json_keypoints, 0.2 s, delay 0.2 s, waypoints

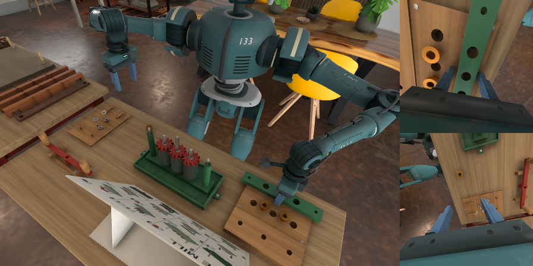R 313 -306 1028, 1 0 -100, 99 -17 1, 67. L 407 319 835, 0 0 -100, -99 17 0, 54. Base. Camera 846 181 1475, -66 -24 -72, -38 92 5
{"right": {"points": [312.0, -306.4, 1148.2, 269.8, -299.2, 1027.9, 355.6, -313.6, 1028.4]}, "left": {"points": [407.1, 319.2, 954.6, 370.8, 325.7, 834.6, 443.6, 313.2, 834.7]}, "base": [0.0, 0.0, 0.000]}

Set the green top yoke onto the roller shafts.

{"right": {"points": [311.4, -305.5, 1148.5, 269.0, -298.7, 1028.3, 354.8, -313.2, 1028.7]}, "left": {"points": [407.3, 319.7, 954.9, 390.6, 322.6, 834.9, 423.9, 316.7, 834.9]}, "base": [0.6, -0.2, 0.000]}
